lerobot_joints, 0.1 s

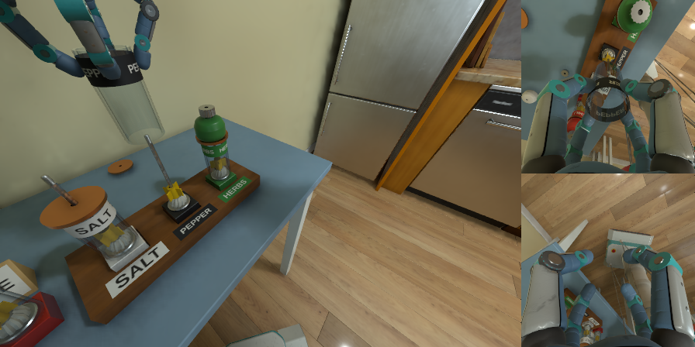R joints 77 110 -70 132 -71 85 76, 296 -413 1124, -1 0 -100, -80 59 1, 49, tips 0 -31 123, 32 0 123, 0 32 123, -32 0 123. L joints 99 43 -82 108 -77 81 12, 391 85 1096, 0 0 -100, 31 -95 0, 41, tips 0 27 123, 27 0 122, 0 -28 123, -27 0 122. Torso joints 527. Base. Head -13 42. Camera 158 -18 1128, 73 -16 -67, -22 -98 0
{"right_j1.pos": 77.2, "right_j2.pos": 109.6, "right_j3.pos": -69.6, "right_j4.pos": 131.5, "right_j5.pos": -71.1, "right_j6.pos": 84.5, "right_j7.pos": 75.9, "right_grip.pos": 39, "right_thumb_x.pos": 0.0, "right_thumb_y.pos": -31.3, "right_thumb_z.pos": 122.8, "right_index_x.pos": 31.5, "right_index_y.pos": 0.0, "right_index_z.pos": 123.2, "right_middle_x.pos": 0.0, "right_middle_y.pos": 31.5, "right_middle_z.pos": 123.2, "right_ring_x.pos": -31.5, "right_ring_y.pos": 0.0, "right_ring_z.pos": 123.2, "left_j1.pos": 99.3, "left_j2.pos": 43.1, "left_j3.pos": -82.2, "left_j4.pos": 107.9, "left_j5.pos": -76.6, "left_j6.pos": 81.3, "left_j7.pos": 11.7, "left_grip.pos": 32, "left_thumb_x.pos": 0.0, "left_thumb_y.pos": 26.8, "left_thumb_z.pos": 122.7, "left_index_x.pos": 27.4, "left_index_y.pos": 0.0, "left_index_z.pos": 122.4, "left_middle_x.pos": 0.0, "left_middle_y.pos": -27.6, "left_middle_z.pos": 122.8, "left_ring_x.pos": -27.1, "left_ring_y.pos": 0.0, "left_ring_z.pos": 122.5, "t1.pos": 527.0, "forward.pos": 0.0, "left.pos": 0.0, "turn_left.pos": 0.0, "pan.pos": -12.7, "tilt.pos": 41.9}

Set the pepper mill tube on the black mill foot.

{"right_j1.pos": 77.2, "right_j2.pos": 109.6, "right_j3.pos": -69.6, "right_j4.pos": 131.5, "right_j5.pos": -71.1, "right_j6.pos": 84.5, "right_j7.pos": 75.9, "right_grip.pos": 39, "right_thumb_x.pos": 0.0, "right_thumb_y.pos": -31.4, "right_thumb_z.pos": 122.9, "right_index_x.pos": 31.8, "right_index_y.pos": 0.0, "right_index_z.pos": 123.3, "right_middle_x.pos": 0.0, "right_middle_y.pos": 31.8, "right_middle_z.pos": 123.3, "right_ring_x.pos": -31.8, "right_ring_y.pos": 0.0, "right_ring_z.pos": 123.3, "left_j1.pos": 95.3, "left_j2.pos": 41.4, "left_j3.pos": -85.0, "left_j4.pos": 108.8, "left_j5.pos": -81.9, "left_j6.pos": 77.9, "left_j7.pos": 13.3, "left_grip.pos": 21, "left_thumb_x.pos": 0.0, "left_thumb_y.pos": 16.9, "left_thumb_z.pos": 119.2, "left_index_x.pos": 12.6, "left_index_y.pos": 0.0, "left_index_z.pos": 116.6, "left_middle_x.pos": 0.0, "left_middle_y.pos": -13.0, "left_middle_z.pos": 116.9, "left_ring_x.pos": -13.4, "left_ring_y.pos": 0.0, "left_ring_z.pos": 117.8, "t1.pos": 527.0, "forward.pos": -0.1, "left.pos": 0.0, "turn_left.pos": 0.0, "pan.pos": -12.7, "tilt.pos": 41.8}
